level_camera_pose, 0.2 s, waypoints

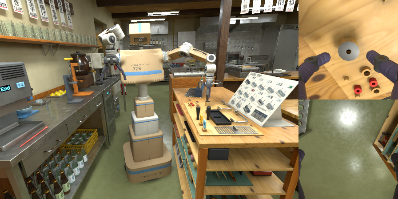R -235 156 965, 0 100 0, 97 0 25, 126, tips 0 -74 146, 0 74 147. L 463 375 1174, 0 100 0, -47 0 -88, 53, tips 0 35 146, 0 -35 146. Base. Camera 1296, -1 30 95, 100 4 0
R441539491500600500597500525126t500500500i500500500 L616594544500600500453500412053t500500500i500500500 B500500500

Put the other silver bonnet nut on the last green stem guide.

L615597544500600500453500412054
